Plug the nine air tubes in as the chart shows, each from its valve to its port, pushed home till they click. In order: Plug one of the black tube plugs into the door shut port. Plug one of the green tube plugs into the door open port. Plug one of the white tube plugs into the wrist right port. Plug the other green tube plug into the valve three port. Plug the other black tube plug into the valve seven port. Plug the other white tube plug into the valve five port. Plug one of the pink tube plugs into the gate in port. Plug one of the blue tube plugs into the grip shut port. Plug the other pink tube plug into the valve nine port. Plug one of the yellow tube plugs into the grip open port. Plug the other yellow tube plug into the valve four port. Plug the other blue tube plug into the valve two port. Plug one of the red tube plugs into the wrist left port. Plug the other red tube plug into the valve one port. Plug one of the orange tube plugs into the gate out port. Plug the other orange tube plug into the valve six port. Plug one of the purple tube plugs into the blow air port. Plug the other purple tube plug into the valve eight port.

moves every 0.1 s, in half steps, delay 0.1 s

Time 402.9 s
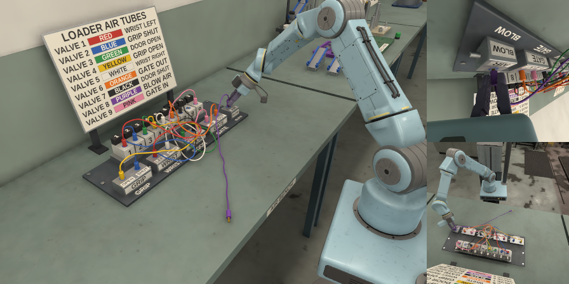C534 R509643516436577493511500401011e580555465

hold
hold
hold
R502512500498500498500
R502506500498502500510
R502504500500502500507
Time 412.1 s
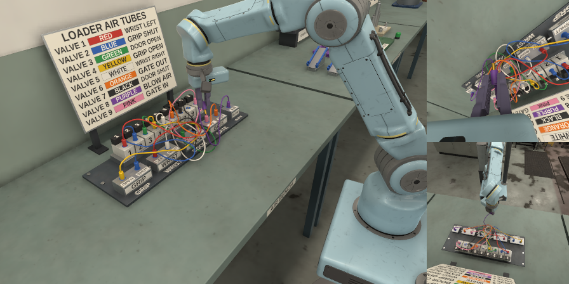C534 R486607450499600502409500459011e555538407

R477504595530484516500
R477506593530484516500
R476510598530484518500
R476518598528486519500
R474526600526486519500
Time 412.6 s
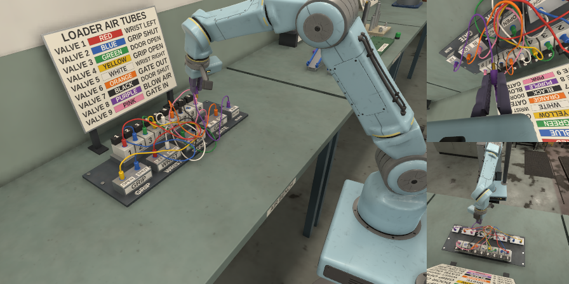C534 R479608476482594528416500445011e552541413

R472536598527484521500
R473552590525486521500
R475566578522488517500
R481570557514492512500
R488568536
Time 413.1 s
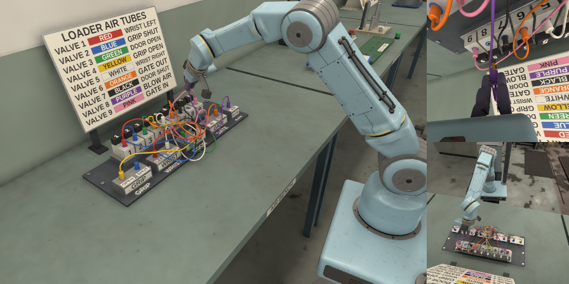C534 R472619501462581545424500435011e548548426

R494554519502500502500
R495540509
R498522502
R500510500
R500504500
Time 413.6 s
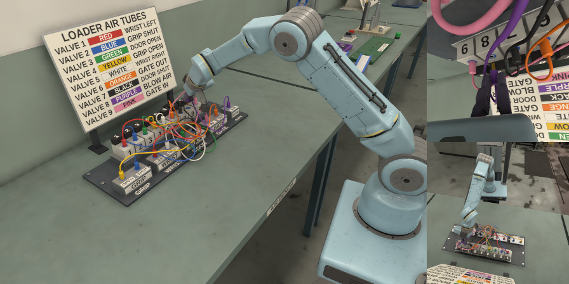C534 R470632506459579546425500434011e544554432

hold
hold
hold
R502506500500500502500
R502512500502500502500
R502514500
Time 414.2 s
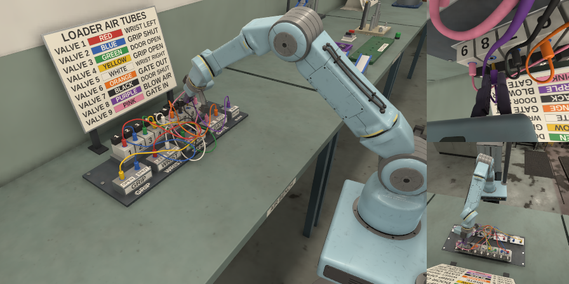C534 R470633506459578546425500434011e544555432

R500516500
R500520500
R500526500
R498532500
R498534500
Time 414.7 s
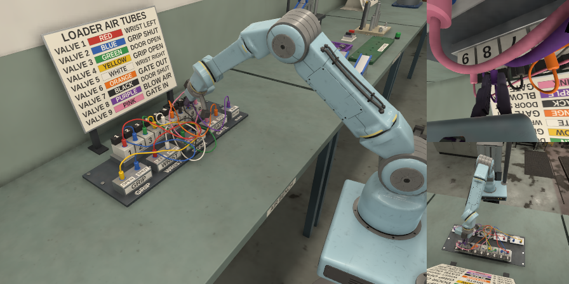C534 R470636506458578547425500434011e542556432

R498534500
hold
hold
hold
R500516500498500498500
R500506500500500500510
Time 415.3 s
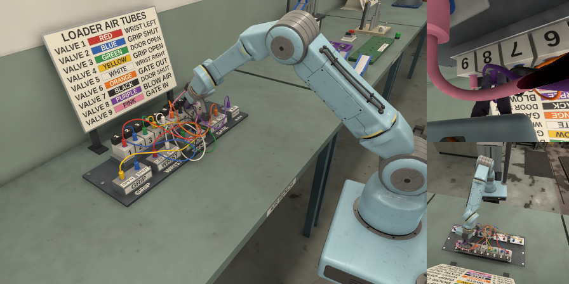C534 R470638506457576548425500434011e542557433

R500504500500500500508
hold
R500500500
R500498500
R502492496
R503482490
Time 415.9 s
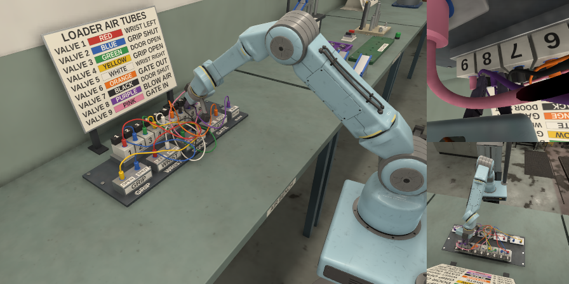C534 R470639506457576549425500434019e542557432

R508464483
R514446480
R514424484
R511410491
R507404491496500497500
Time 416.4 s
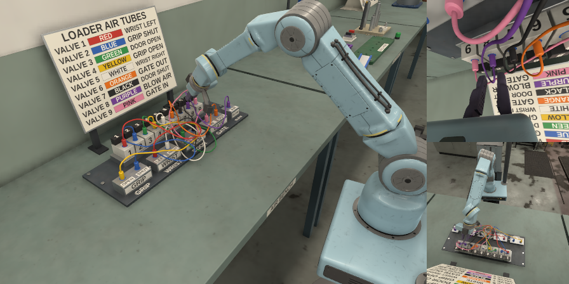C534 R473626502457576549425500434019e547549427

R511402489491500495500
R526414479489500489500
R544426466484500486500
R559448451480500484500
R572468443480500484540
